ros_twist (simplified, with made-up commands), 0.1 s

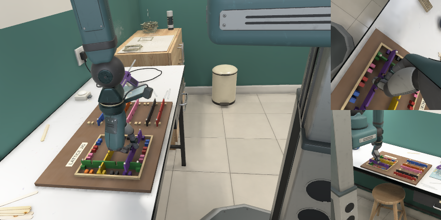R 379 134 808, 9 -57 -81, -1 82 -58, 0, tips 37 47 120, 20 46 121, 6 40 64. Base. Camera 38 565 1219, 39 -78 -50, -91 -40 -8

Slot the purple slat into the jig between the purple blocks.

twist: {linear: {x: 0.001, y: 0.001, z: -0.011}, angular: {x: 0.00, y: 0.00, z: 0.04}}
gripper: {position: 0.000}
thumb: {thumb_x: 0.000, thumb_y: 0.000, thumb_z: 0.000}
index: {index_x: 0.000, index_y: 0.000, index_z: 0.000}
middle: {middle_x: 0.000, middle_y: 0.000, middle_z: 0.000}
cmd_vel: {linear: {x: 0.000, y: 0.000}, angular: {z: 0.00}}
